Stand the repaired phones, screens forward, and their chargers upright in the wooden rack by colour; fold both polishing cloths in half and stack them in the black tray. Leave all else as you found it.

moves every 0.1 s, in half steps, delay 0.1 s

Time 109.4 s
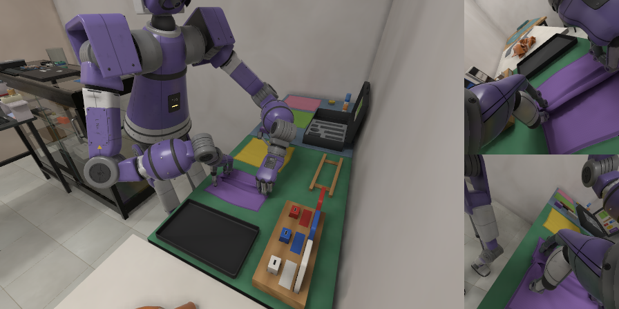C534 R487635413500600500549500587063t515507625i524586625m506586625r490540566e406598377 L524635392500600500549500587000t517465623i525454624m503456623r490457556e533580485

Rt500505500i500495500m500495500
Ri500495500m500495500 L500500500
Ri500495500
Rt500505500i500495500m500495500
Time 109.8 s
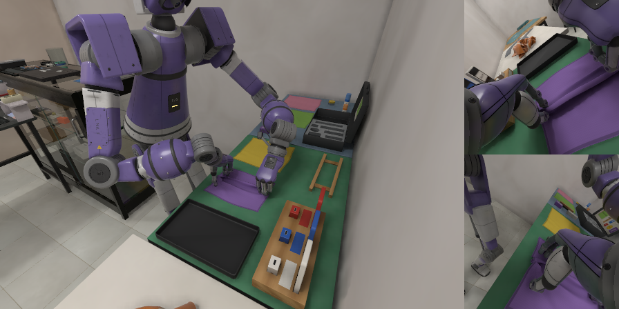C534 R487635413500600500549500587057t515509624i524582625m506581625r490540566e406598377 L524635392500600500549500587000t517465623i525454624m503456623r490457556e533580485

Ri500495500m500495500
Ri500495500m500495500
Rt500505500i500495500m500495500
Rt500505500i500495500m500495500
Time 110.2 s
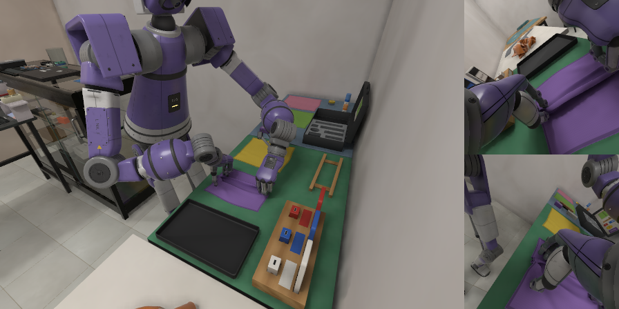C534 R487635413500600500549500587053t515510624i524579626m506576625r490540566e406598377 L524635392500600500549500587000t517465623i525454624m503456623r490457556e533580485

Rt500505500m500495500
Rt500506500i500494500m500495500
R499506498m500495500
Rt500506500i499499500m500495500
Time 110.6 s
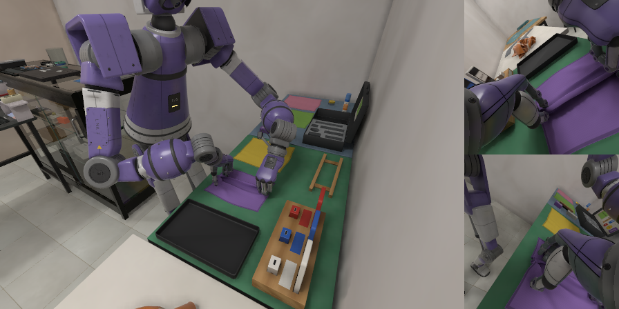C534 R487635413501600500549500587047t515512625i524579626m506569625r490540566e406598377 L524635392500600500549500587000t517465623i525454624m503456623r490457556e533580485

Rt500506500m500495500
Rm500495500
Rt500506500m500495500
Rt500506500i500499500m500495500
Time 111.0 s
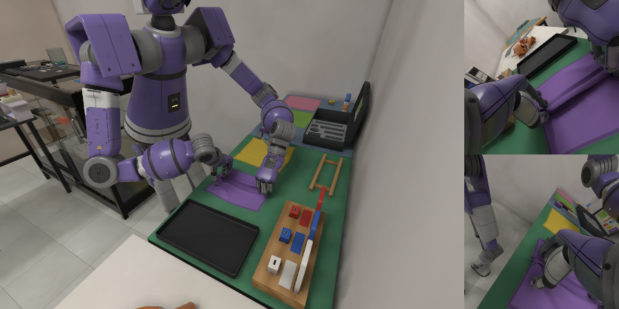C534 R486635412500600500549500587043t515513625i524580626m506563625r490540566e406598377 L524635392500600500549500587000t517465623i525454624m503456623r490457556e533580485

Rt500507500m500495500
Rt500502500m500495500
Rm500495500
Rm500494500
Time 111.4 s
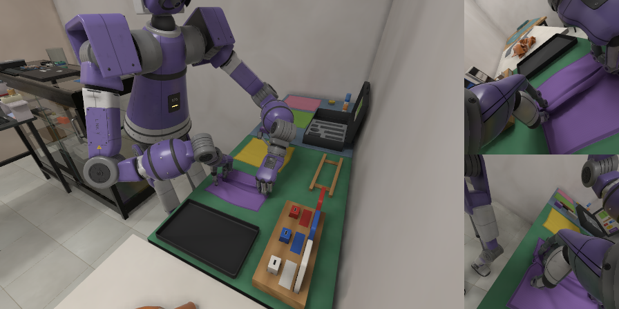C534 R486635412500600500549500587040t515514625i524580626m506557626r490540566e406597377 L524635392500600500549500587000t517465623i525454624m503456623r490457556e533580485

Rm500494499
Rt500508499i500497499m500497498
R498508497500500500500t501516498i499493499m499494497r500500498
R499506498t501524495i499490498m499492495r500500497
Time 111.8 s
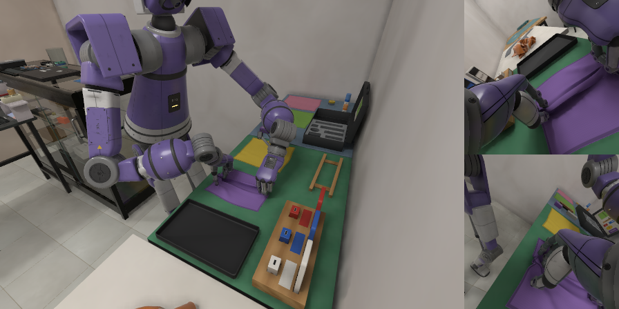C534 R487635413501600500549500587037t515514625i524578626m507554625r490540566e406598377 L524635392500600500549500587000t517465623i525454624m503456623r490457556e533580485

Rt501524495i499490498m499492496
Rt502520496i499492499m500493498r500500497
Rt501509498i500493499m500494499r500500497
Rt500508498i500493499m499493498
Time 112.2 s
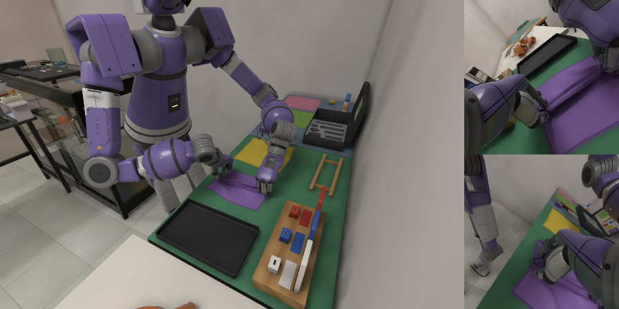C534 R487636413501600500549500587008t516535621i523569624m506547622r490540563e406598377 L524635392500600500549500587000t517465623i525454624m503456623r490457556e533580485

Rt500510497i500493499m499491497r500501497 Lt501485495
Rt500511497m499491497
Ri500496500r500501497
Rt499510497r500501497
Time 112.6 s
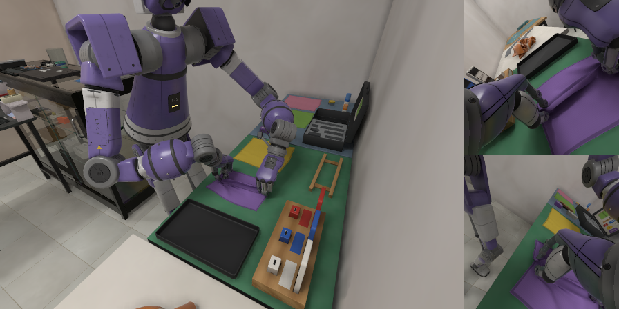C534 R487636413501600500549499587000t518538621i523562623m504544623r490541559e406598377 L524635392500600500549500587000t517465623i526453624m503456623r490457556e533580485

Rt498511497i500496500
Rt498512496r500501499
Rt498513496i499497500
hold
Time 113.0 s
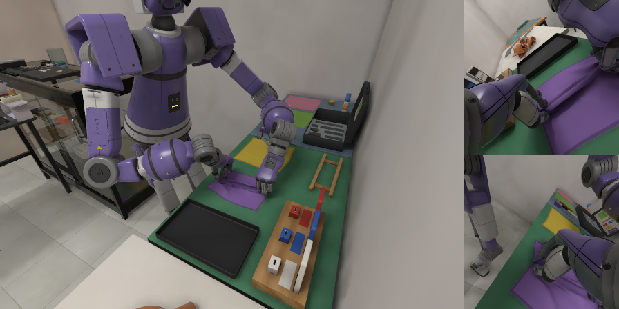C534 R487635412501600500549500587000t520537622i523557623m507545624r490543556e406597377 L524635392500600500549500587000t517465623i526453624m503456623r490457556e533580485

hold
Rt497514496i500497499
Rt497514495
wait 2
R497502502 L500496500
R497498502 L500494500
hold
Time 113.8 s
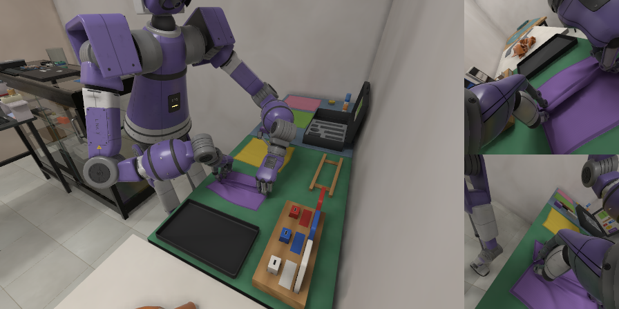C534 R487635412501600500549500587000t520538623i523557624m507546625r490543556e406597377 L524634392500600500549500587000t517465623i526453624m503456623r490457556e533580485

R498498501 L500496500
R500492500 L500492500t500484495
R500482500 L502484499
R500470500 L502472499
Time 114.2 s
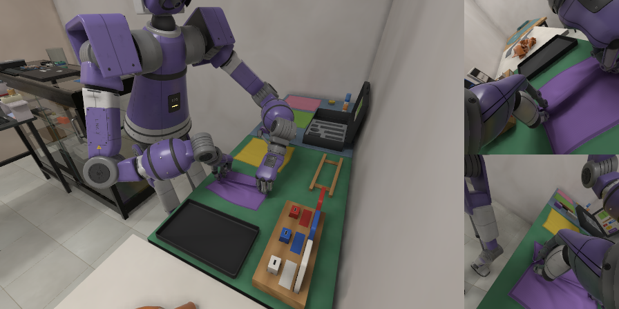C534 R486634412501600500549500587000t520538623i523557624m507546625r490543556e406597377 L524633392500600500549500587000t517464623i526453624m503456623r490457556e534580485

R500458500 L500462500
R500454500 L498460501
R503454500 L500460500
R503458500 L500460500
